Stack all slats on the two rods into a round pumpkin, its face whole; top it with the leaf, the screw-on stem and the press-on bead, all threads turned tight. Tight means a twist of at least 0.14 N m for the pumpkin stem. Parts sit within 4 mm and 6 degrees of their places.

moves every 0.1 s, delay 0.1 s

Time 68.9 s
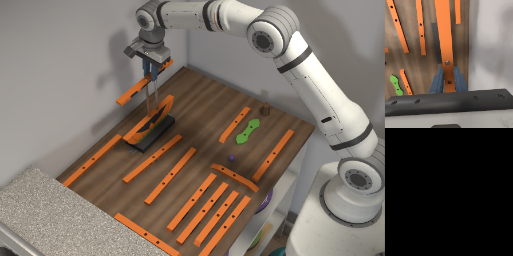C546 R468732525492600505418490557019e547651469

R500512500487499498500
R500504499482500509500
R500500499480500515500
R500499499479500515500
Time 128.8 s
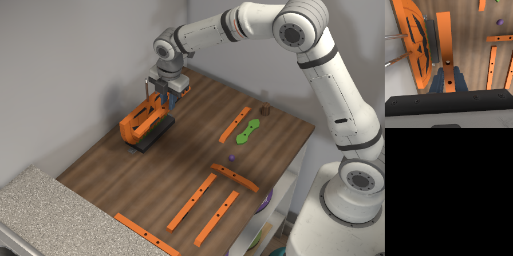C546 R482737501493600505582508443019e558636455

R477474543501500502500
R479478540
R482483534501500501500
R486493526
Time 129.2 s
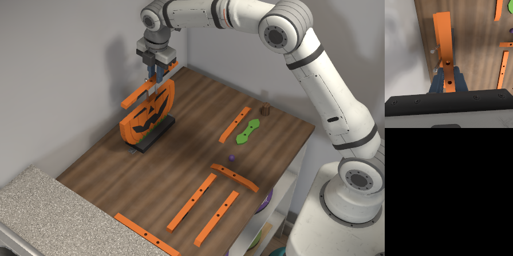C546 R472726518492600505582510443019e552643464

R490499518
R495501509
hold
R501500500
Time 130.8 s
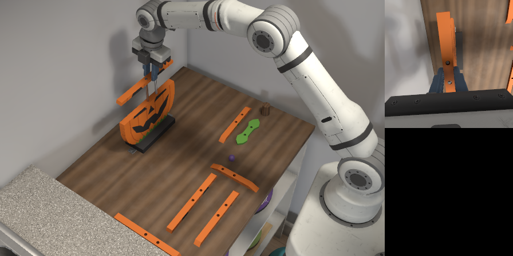C546 R469732525492600505581510442019e547650469

R500510500503500487500
R501504501513500487500
R501500500519500486500
R501500500519500486500
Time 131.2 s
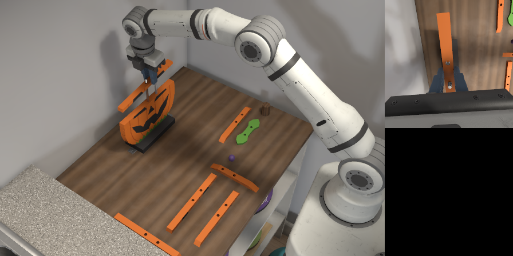C546 R469736525509599514582500443019e541657469

R501500500519500486500
R501499500520500486500
R501499500520500486500
R501499500519500486500
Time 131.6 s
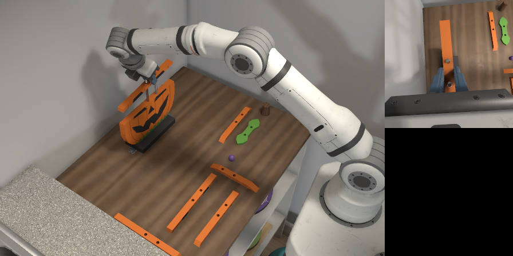C546 R469736525528587541582500443019e534661463

R501499500519500486500
R500499500518500487500
R500502500508500494500
R500508500498500502500
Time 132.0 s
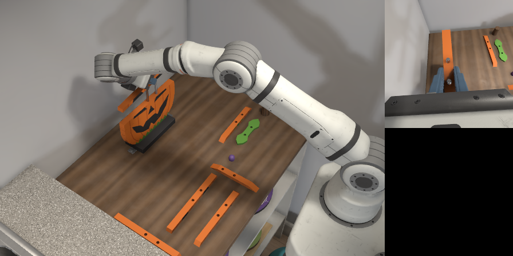C546 R469735525542567561582500443019e527667458

R501518500495500504500
R500525499
R500529500
R500529500
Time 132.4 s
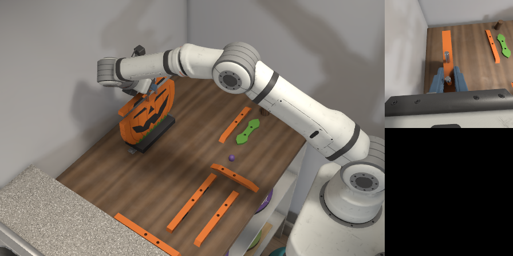C546 R469743525540572557582500443019e527669459

R500520500
R500512500500500500510
R500504500500500500509
hold
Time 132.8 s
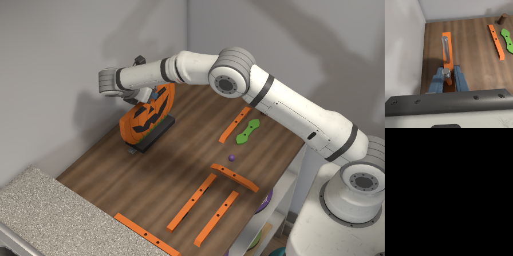C546 R469751525540571557582500443026e525673459

hold
hold
R500500500
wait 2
R494489491
R488478481
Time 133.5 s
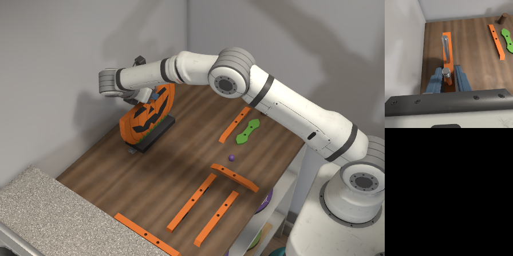C546 R469751525540572557582500443028e525673459

R486471470
R491473464498500501500
R504489458495500504500
R519508454491500507500
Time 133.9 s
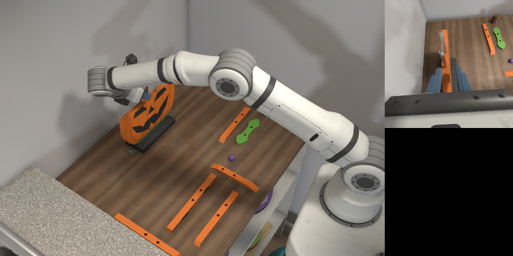C546 R464740512539573556582500443028e525669453

R528520453488500508500
R530523454486500509500
R529526455485500510500
R530527456485500510500
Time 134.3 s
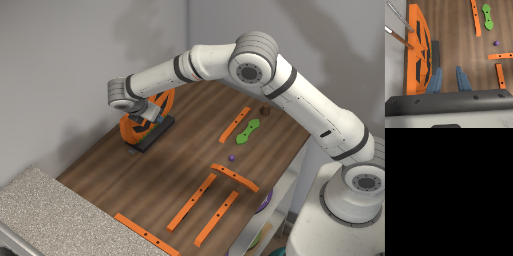C546 R475749493529586543582500443028e534653447

R530527457485500510500
R530528458485500510500
R530528459484500510500
R529529459484500510500
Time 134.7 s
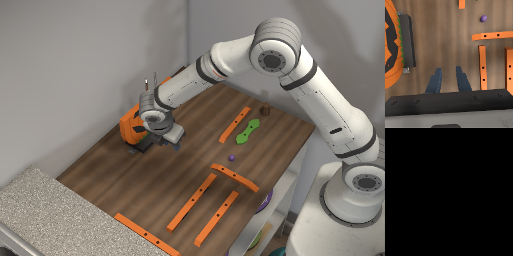C546 R488761475516596524583500444028e544642443

R528530460485500510500
R527531463487500509500
R524529469490500507500
R520526476494500504500
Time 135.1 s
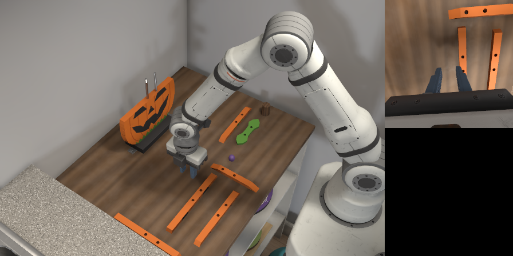C546 R500773459502600504583500444028e549638442

R514521483
R508517490498500500500
R503510495499500500500
R501504499
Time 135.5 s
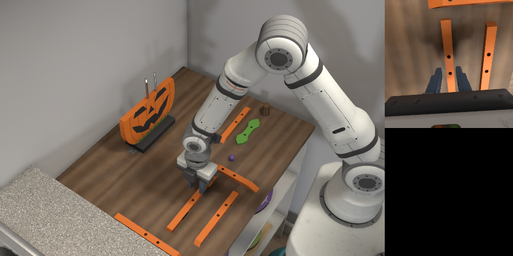C546 R505782453500600500583500444028e547640442

hold
hold
R500509500
R500518499
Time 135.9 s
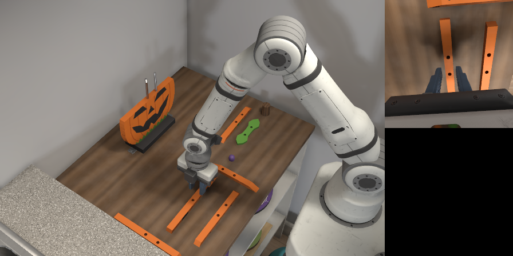C546 R505782453500600500583500444028e546641442

R500520499
R500515500
R501509500
R500505500500500500485
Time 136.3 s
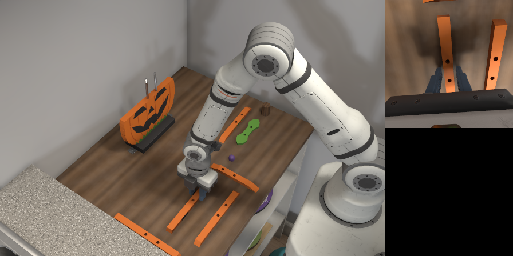C546 R505790453500600500583500444028e541645443

hold
R500501500
hold
hold
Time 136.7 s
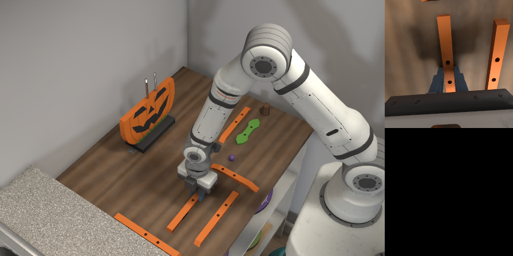C546 R505791453500600500583500444019e540646443

hold
R500487501
R498472503500500500490
R494460511500500501500
R490457521
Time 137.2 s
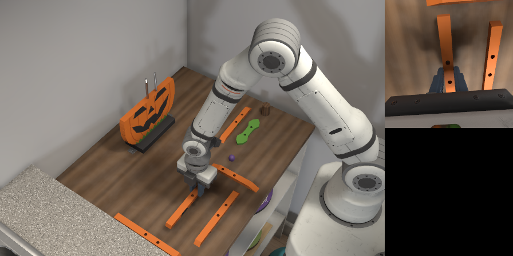C546 R505783454500600500583500444019e544643443

R486457529501500501500
R485459532501500501500
R483461535501500502500
R482463537
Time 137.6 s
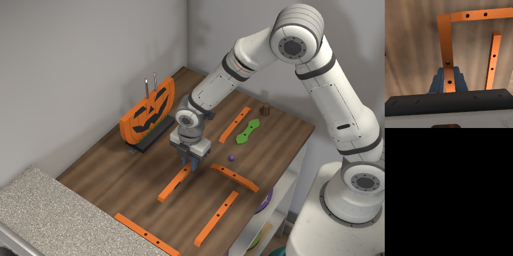C546 R499765466498600501583502444019e554635445

R481465538502501501500
R481466538502501501500
R481467539502500502500
R481468540
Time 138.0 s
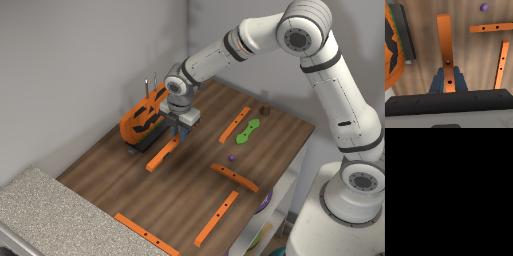C546 R490751481496600503582505443019e558634449

R480469540501500502500
R479469541501501502500
R479470542502501502500
R479472542
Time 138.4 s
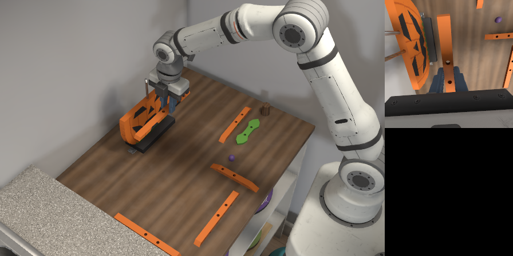C546 R482737498494600504582507443019e558636454

R479474542501500501500
R480476541501500502500
R483481537
R485486531501500501500
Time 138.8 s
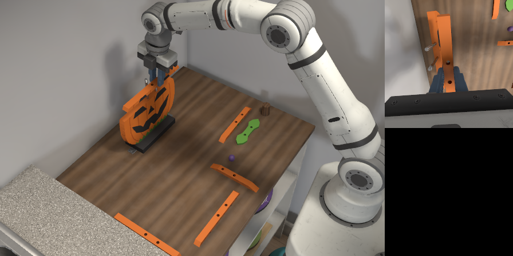C546 R473727516492600505582510443019e553642462

R488495523
R492501516
R496503508
hold
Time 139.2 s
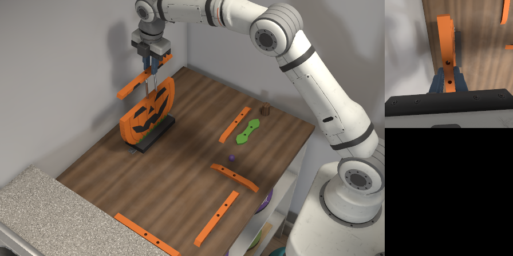C546 R469725525492599506582510443019e549649468

hold
hold
R500504500
R500508500
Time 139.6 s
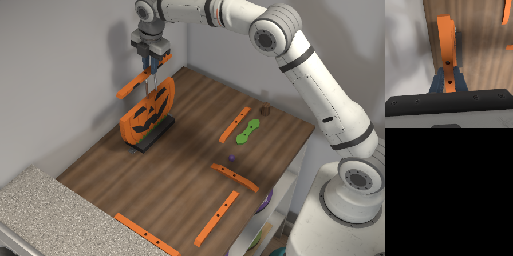C546 R469725525491599506582510443019e548649468

R501511500
R501511500
R501509500
R501507499
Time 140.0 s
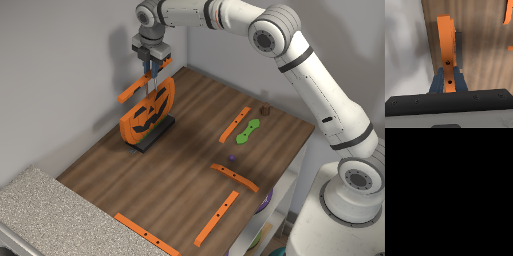C546 R469730525491599506582510443019e548650469

R501506499
R502506499500500499500
R501509499497500495500
R500515499494499491500
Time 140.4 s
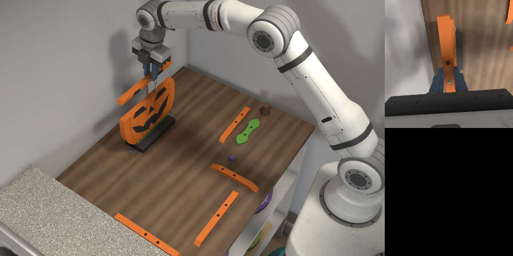C546 R469732525491599506581511443019e547650469

R500533500494499492500
R500544500
R501535500
R500518500501500500510
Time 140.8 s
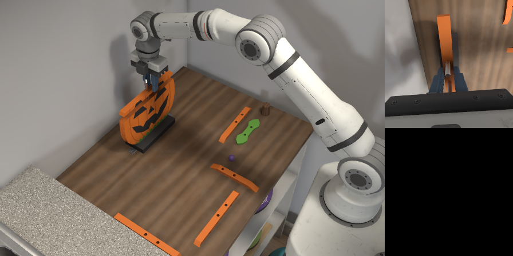C546 R469746525500600500582500443019e541659473

R500505500501500500509
hold
hold
hold
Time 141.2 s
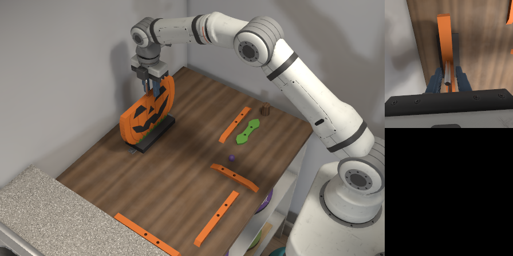C546 R469749525500600501582500443028e541661474

hold
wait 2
R501485500
R500469500
R500454499
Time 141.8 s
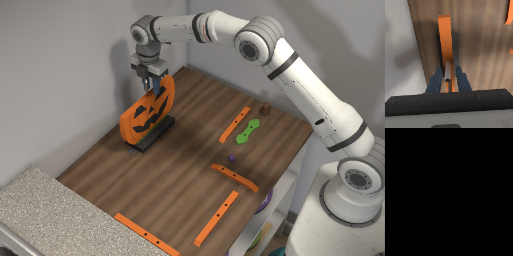C546 R468745525500600501582500443028e541660473

R501451496
R501461484500502500500
R502477468499505500500
R502496455499511499500
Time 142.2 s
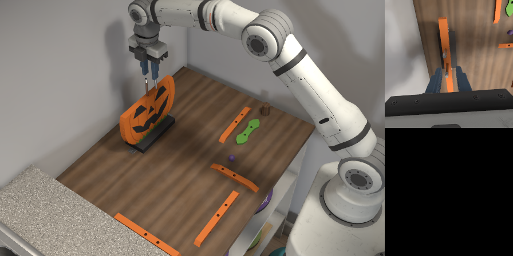C546 R469728521500600501581500441028e544654470

R502508449499516499500
R502516446499520499500
R503518446499523499500
R503519447499524500500
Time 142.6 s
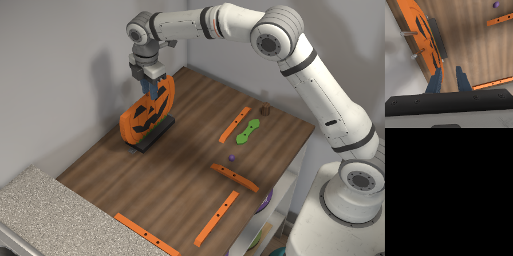C546 R470731499501600499564499424028e547645459

R502520448499524500500
R502521448499524499500
R502522449499524499500
R502523449499525500500
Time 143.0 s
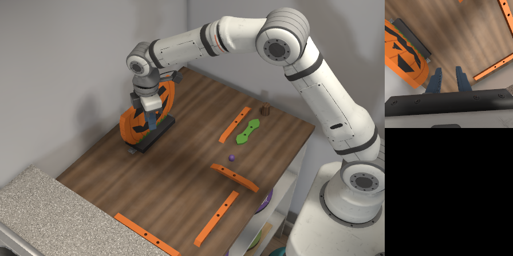C546 R471740477501600498534498406028e549641450

R503523449498525500500
R502524450498524500500
R501525451499524500500
R501527451499524500500
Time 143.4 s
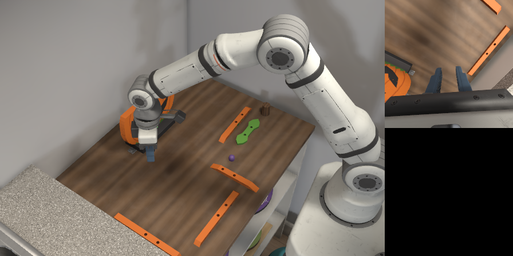C546 R472750456500600496500496400028e547639442

R502527451498524500500
R502528452498524501500
R501529453499524501500
R501531455499522501500
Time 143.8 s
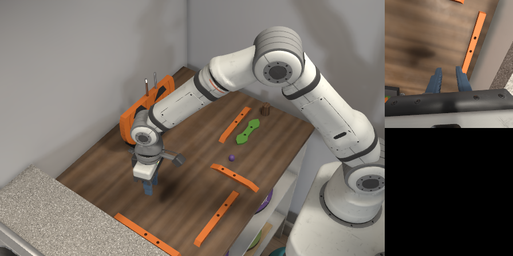C546 R473762436498600495465494406028e544641433

R501532458499519500500
R501531465499513500500
R500529473499507501500
R500524483
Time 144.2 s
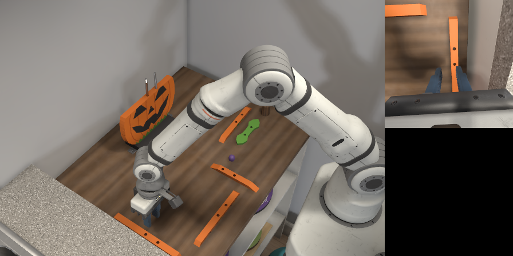C546 R473775420496600495444494417028e538646425

R500519491500501500500
R500510496
R500504499
hold
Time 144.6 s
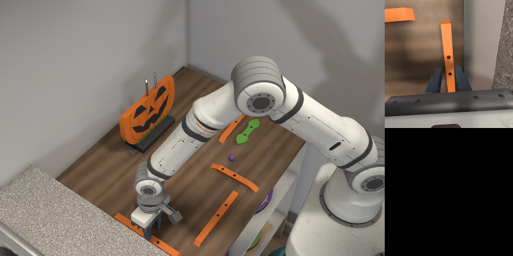C546 R473782416496600495443493418028e534651422

hold
R499509500
R498518499
R498521499
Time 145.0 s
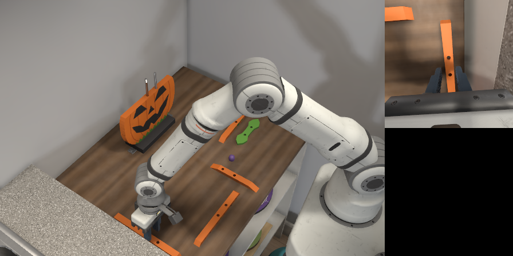C546 R473784416496600495443493418028e533652422

R499516499
R500509499
R500504500500500500485
R500502500
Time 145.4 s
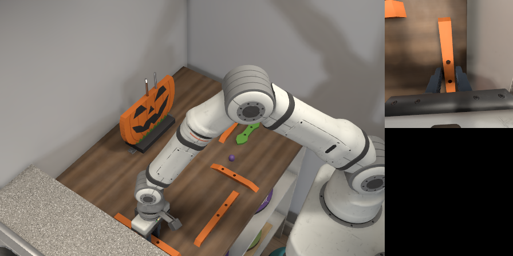C546 R473790416496600495443493418028e529656422

hold
hold
hold
hold
R500486502
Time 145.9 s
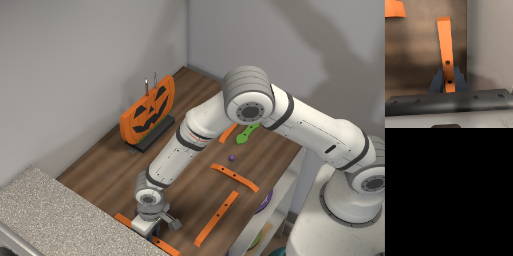C546 R473791416496600495443493418019e529656421

R501472506500499500490
R501462517500495500500
R501460529501491500500
R500461537501485499500
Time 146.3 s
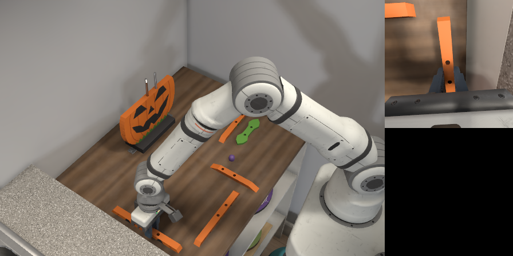C546 R473781419496600494445493416019e534651424

R500464541502480499500
R499467544503478499500
R499469546503477499500
R499469546503477499500
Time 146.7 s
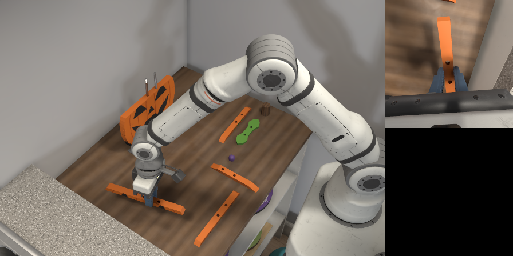C546 R473766435498600496469496405019e541643432

R499470547503477499500
R499472547503477500500
R499473548503477500500
R499473548503477500500
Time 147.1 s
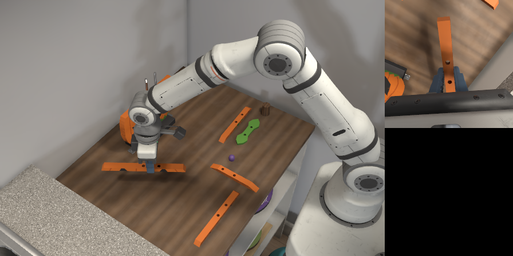C546 R472755453500600499498499400019e546640439

R499474549503477500500
R498475549503477501500
R498475549503477501500
R498476549503477501500
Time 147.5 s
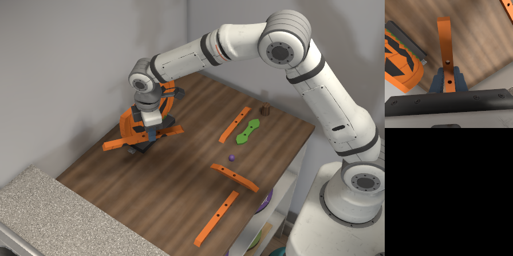C546 R471743475499600503535503406019e549639447

R498477550502477501500
R498478551502477502500
R498479551502477502500
R498480549502479502500
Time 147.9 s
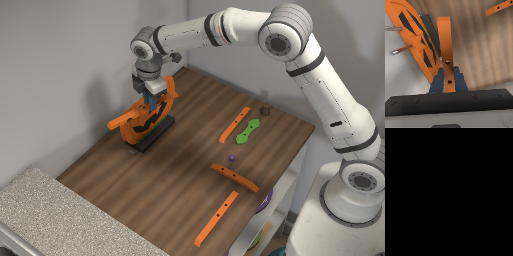C546 R470733496495600505563507423019e551641455

R497482548502483501500
R498486543501489501500
R499491536501494501500
R499497527501497501500
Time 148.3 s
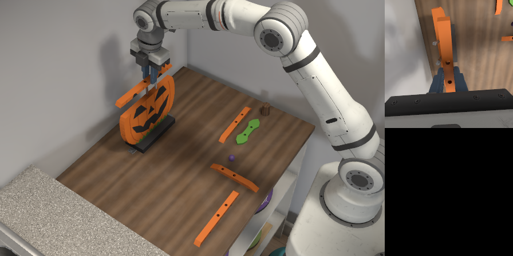C546 R469725516492600506580509441019e550645464

R499502518
R499504509
hold
R501499500
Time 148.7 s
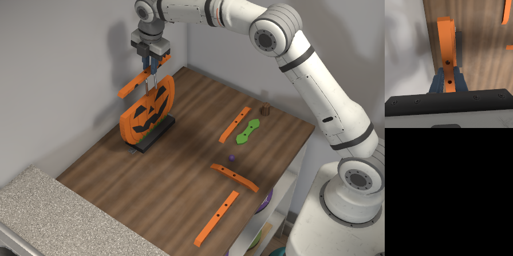C546 R468726525491599506582510443019e548649468

hold
hold
R500500500
R500502500
R500507499499500499500
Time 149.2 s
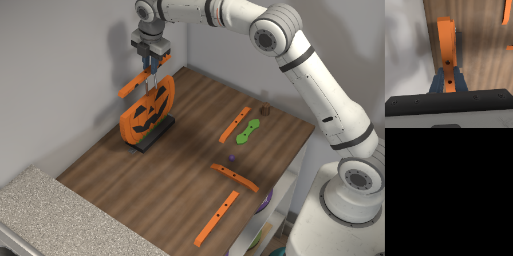C546 R469725525491599506582511443019e548649468

R500511499
R499512500
R500511500
R501508499
